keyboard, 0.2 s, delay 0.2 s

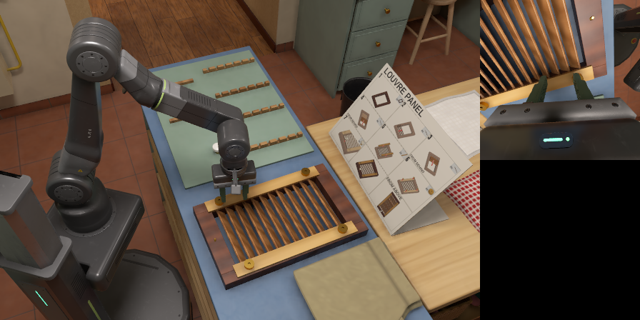R -11 1023 734, 0 100 0, -99 0 -16, 49. Base. Camera 2001, 0 76 65, 100 0 0

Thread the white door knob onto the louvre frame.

> a10 f2 w47 q17
